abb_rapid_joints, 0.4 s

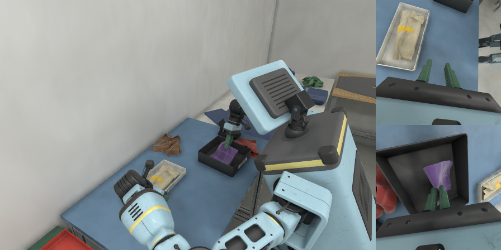R joints 114 53 -74 122 98 -78 -105, 443 -152 83, 4 39 -92, 10 91 39, 7. L joints 127 74 -86 97 130 -83 -66, 479 340 141, 0 -64 -76, -100 0 0, 32. Torso joints 362. Base. Camera 37 838 821, 47 -72 -50, -84 -54 -1
T_ROB_R: MoveAbsJ [113.7,53.4,-74.4,121.9,98.3,-78.4,-105.5], vmax, fine, tool0;
T_ROB_R: g_MoveTo 7.1;
T_ROB_L: MoveAbsJ [126.6,74.4,-86.3,97.0,129.7,-83.2,-66.2], vmax, fine, tool0;
T_ROB_L: g_MoveTo 31.6;
Set_torso [361.9];
Set_base [0.0,0.0,0.0];

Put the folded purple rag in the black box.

T_ROB_R: MoveAbsJ [110.1,57.1,-74.5,122.8,97.0,-75.3,-109.1], vmax, fine, tool0;
T_ROB_R: g_MoveTo 2.0;
Set_base [0.1,0.2,0.0];
